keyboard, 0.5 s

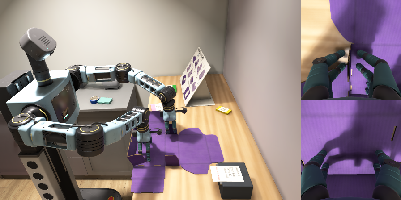R -92 779 835, 2 100 0, -6 0 -100, 112, tips 19 -64 131, 19 65 131, -19 66 130, -19 -65 131. L 45 752 956, 5 100 3, -6 4 -100, 26, tips 19 21 131, 19 -21 131, -19 -21 131, -19 21 131. Base. Camera 1643, -5 51 86, 100 9 0

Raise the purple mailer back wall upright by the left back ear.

R> x2 L> x12 thumb 0 -3 2 index 0 2 1 middle 0 1 2 ring 0 -2 1
